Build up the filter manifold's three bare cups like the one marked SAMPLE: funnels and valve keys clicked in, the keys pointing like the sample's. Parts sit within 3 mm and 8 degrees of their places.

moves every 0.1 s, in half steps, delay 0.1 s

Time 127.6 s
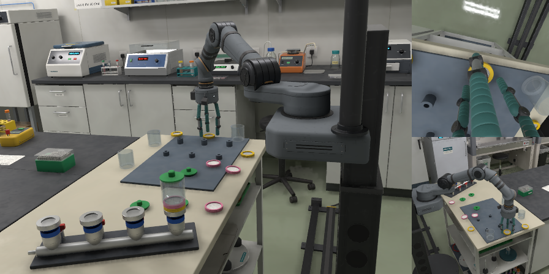C518 R495631673500600500580500560066e513523627

R498512499
R499504502
hold
hold
R500500500500500500478
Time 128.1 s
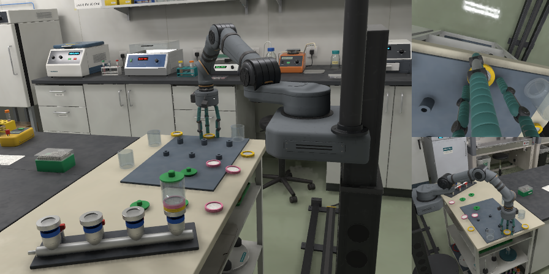C518 R495633673500600500580500560066e513525628

hold
hold
hold
hold
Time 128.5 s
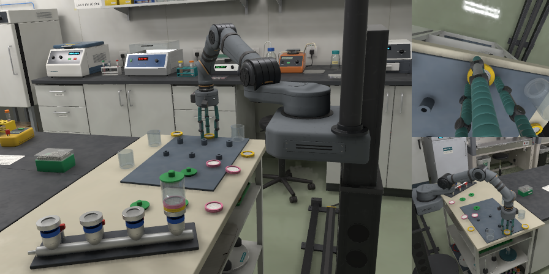C518 R495633673500600500580500560053e513525628

hold
hold
hold
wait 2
R500490500
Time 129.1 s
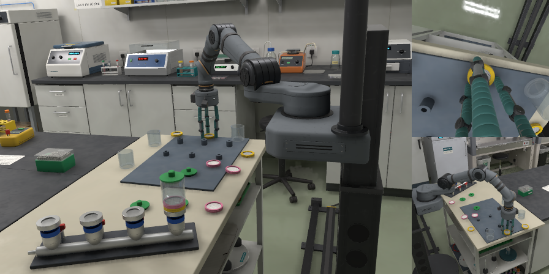C518 R495633673500600500580500560052e513525628

R500480497
R498466487
R495462475
R494468471
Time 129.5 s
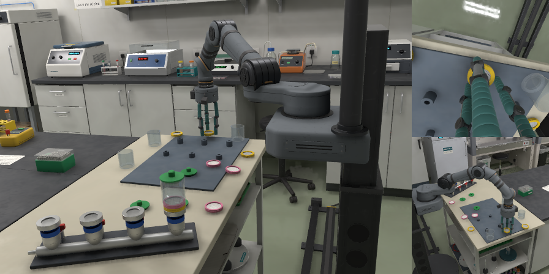C518 R495627670500600500580500560052e513519624

R496482478
R496494489
R500500497
hold
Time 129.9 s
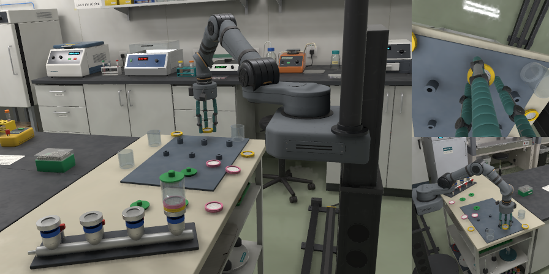C518 R494624667500600500580500560052e512516622

hold
R499488492
R494478479
R488470450
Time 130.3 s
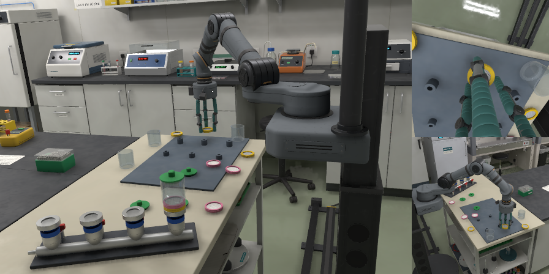C518 R494623666500600500580500560052e512516621

R482468420
R479468402
R479470394
R479472391
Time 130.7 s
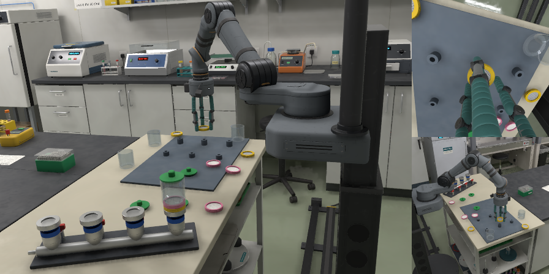C518 R490616649500600501580500560052e510506609

R477474392
R476474391
R476474391
R477476392
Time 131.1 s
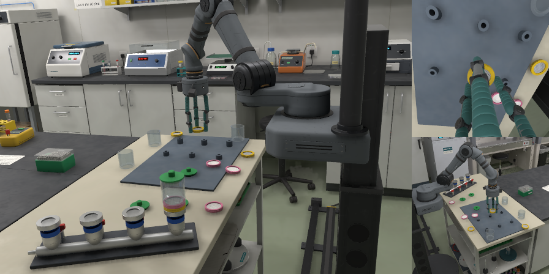C518 R484610625500600501580500560052e507496591

R477476392
R477476392
R477476390
R477476390497500500500
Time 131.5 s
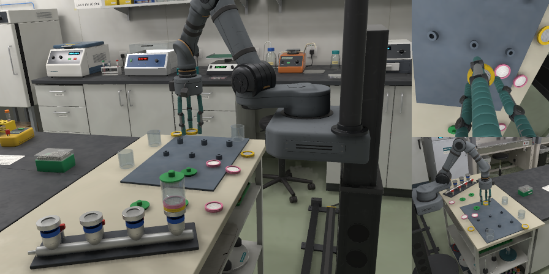C518 R479605602500600501580499560052e507489573

R477478392
R476478391
R476478391
R476478391
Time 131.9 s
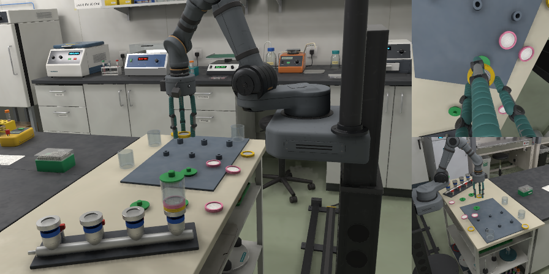C518 R474600579500600501580500560052e508485555

R476478391
R477478392
R477478392
R476478391
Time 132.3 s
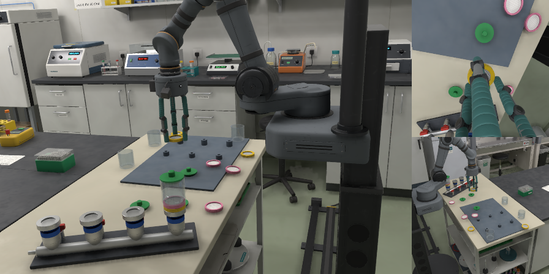C518 R468595555500600501580500560052e511483540

R477480390
R476482391e502504440
R477484390
R477484390
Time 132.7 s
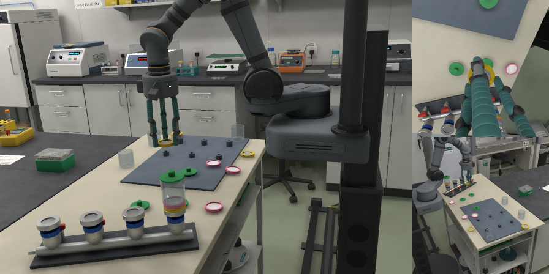C518 R463591532500600501580499560052e512483527

R477484392
R477486392
R477488390
R477492390
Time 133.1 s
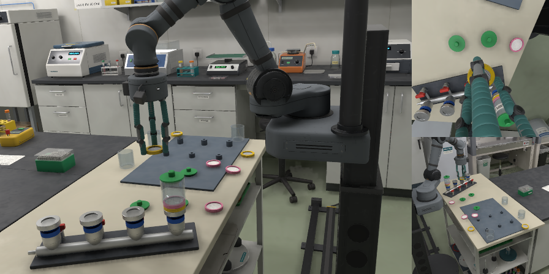C518 R458587508500600501580499560052e510485516

R476496388
R474502390
R474508393
R479522402
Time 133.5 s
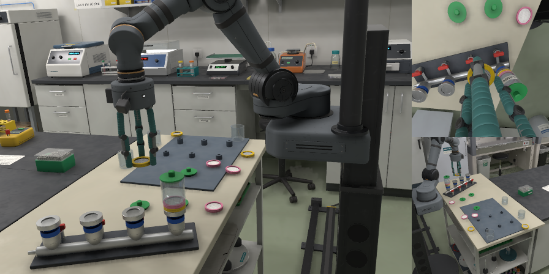C518 R452587485500600501580499560052e505490504

R482538415
R486550440
R489556464
R495552485496500502500
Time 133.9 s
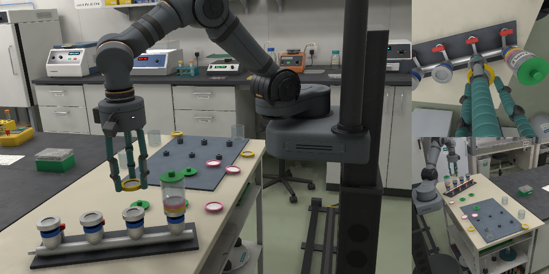C518 R449596468500600501580499560052e498499492

R497544497
R497530503
R500518503
hold
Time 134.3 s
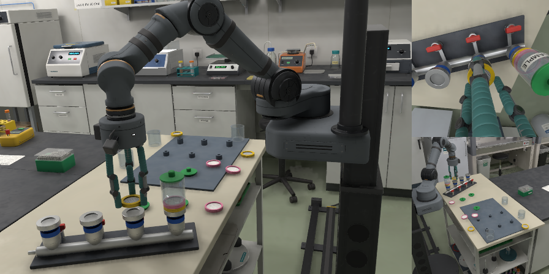C518 R448604467500600500580500560052e496502490

hold
R499500502
hold
hold
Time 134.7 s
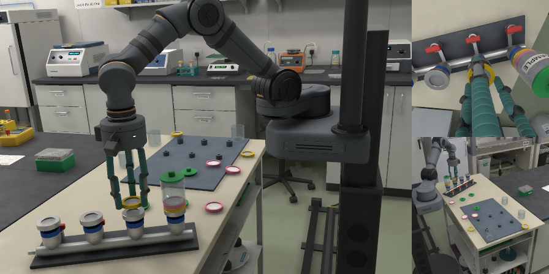C518 R448605467500600500580500560052e495503490

hold
R500508500
R500516500
R500520500
R500516500
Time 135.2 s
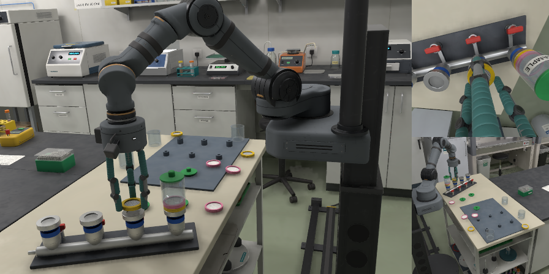C518 R448607467500600500580500560052e495503490

R500514500
R500510500
hold
hold
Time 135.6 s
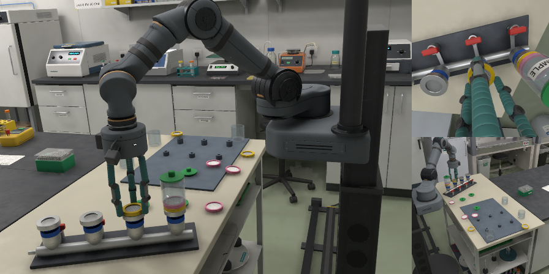C518 R448610467500600500580500560052e494505489

hold
R500500500500500500515
R500500500500500500514
hold
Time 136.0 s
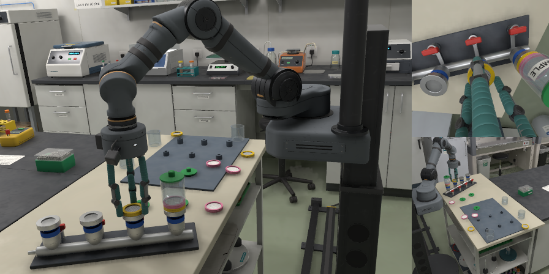C518 R448610467500600500580500560052e494505489

hold
hold
hold
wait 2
R500488500
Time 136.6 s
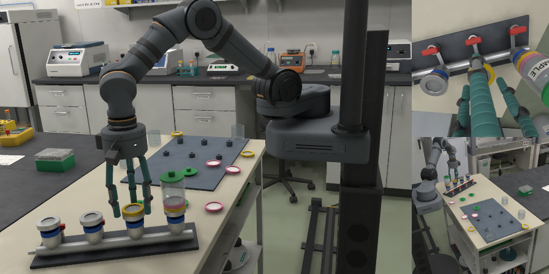C518 R448610467500600500580500560066e494505489

R500470503
R498444514
R498428530
R498430551
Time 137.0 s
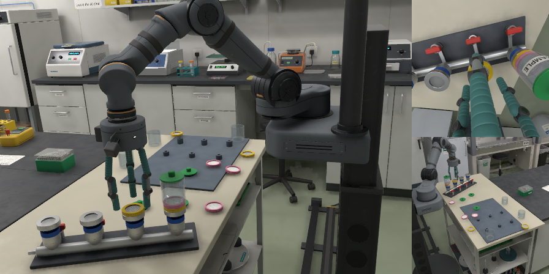C518 R448603468499600500580501560066e496501491

R497442564
R497462558
R498482538
R498494517
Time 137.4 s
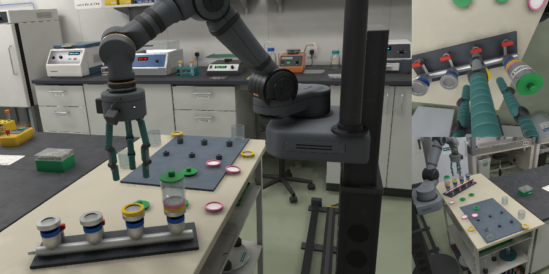C518 R448591480499600499580501560066e500494500

hold
hold
hold
B500493500
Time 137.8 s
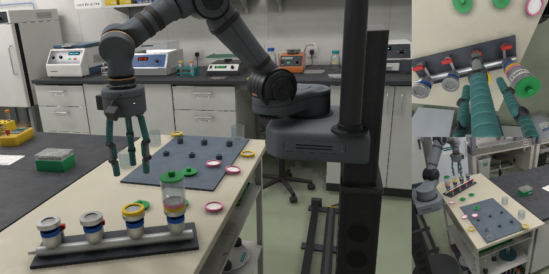C518 R448590482500600500580500560066e499494501

B500481500
B500467500
B500455500
B499446500
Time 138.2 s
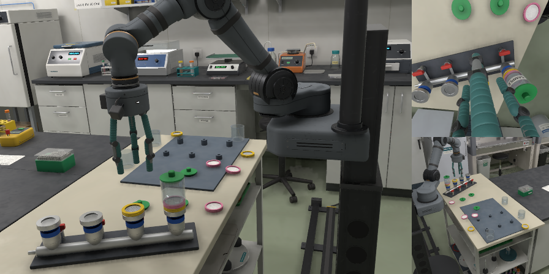C518 R450590488500600500580500560066e502494508

B499440500
B500438500
B500438499
B500444499
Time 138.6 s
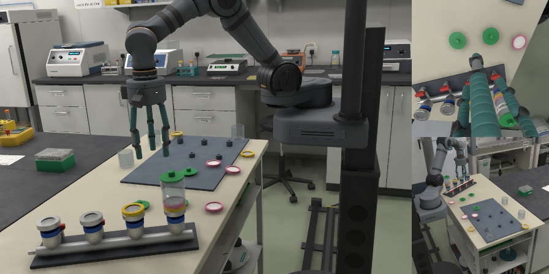C518 R458590513500600500580500560066e510494532

B500451500
B500460500
B500472500
B500486500
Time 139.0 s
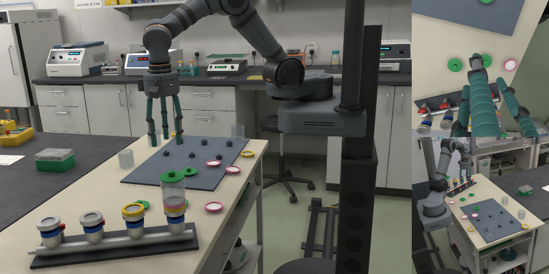C518 R465590534500600499580501560066e516494553

hold
hold
hold
hold
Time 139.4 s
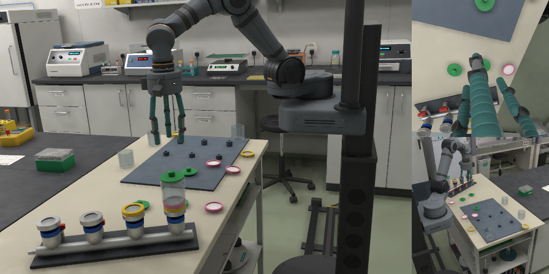C518 R466590537500600500580500560066e518494556

hold
hold
hold
R499490507
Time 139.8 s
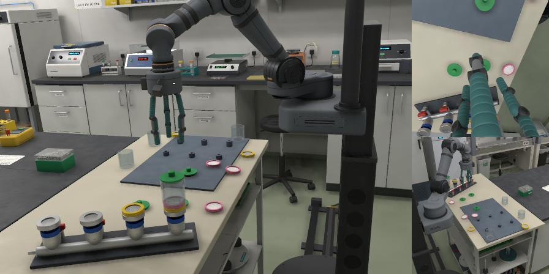C518 R466590537500600500580500560066e518494556

R498482520
R496484550
R495494578
R494506598
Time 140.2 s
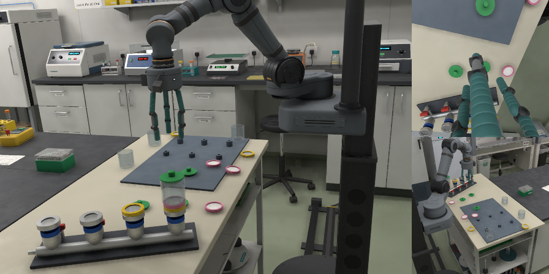C518 R465587542500600500580500560066e518492559

R493514605
R493518605
R493522605
R492524607
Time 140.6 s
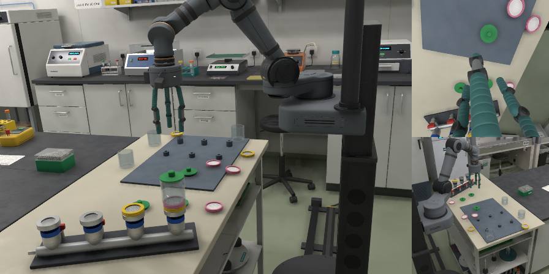C518 R464590564500600499580501560066e517490571

R492524607
R493524605
R494526604
R494526604
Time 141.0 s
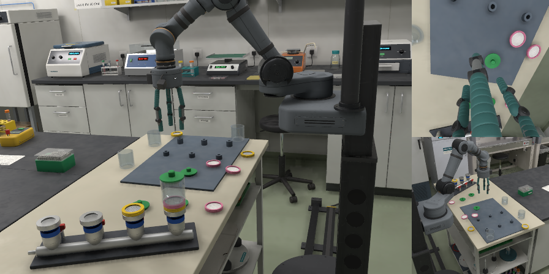C518 R463595587500600499580500560066e514491584

R493526605
R493526605
R493528605
R493528605
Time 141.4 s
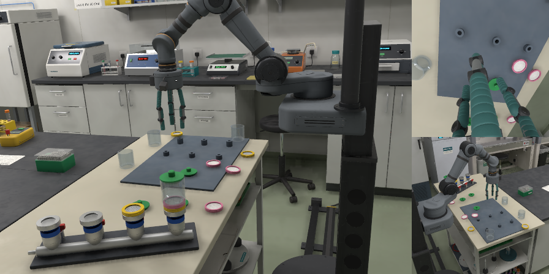C518 R462601610500600499580500560066e509493597

R493528603
R493528603502500501500
R493528603
R493528605
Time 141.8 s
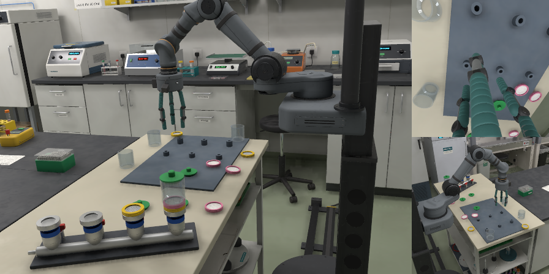C518 R461607632500600499580500560066e504499613

R493528605
R493530605
R493530603502500501500
R493530603
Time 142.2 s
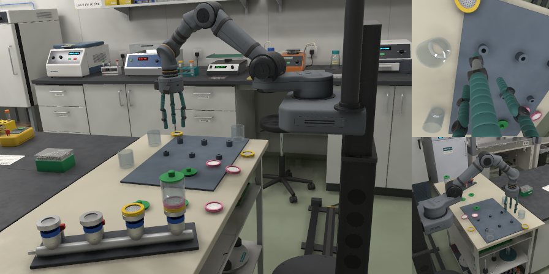C518 R460613655501600499580500560066e501507629

R494532601
R494532598
R493532587
R493532568
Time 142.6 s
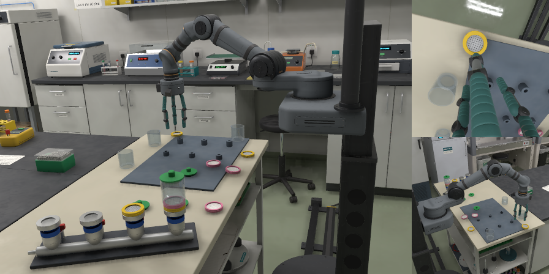C518 R459620677501600499580500560066e499518645

R496532550
R496526526
R498520509
R497510500
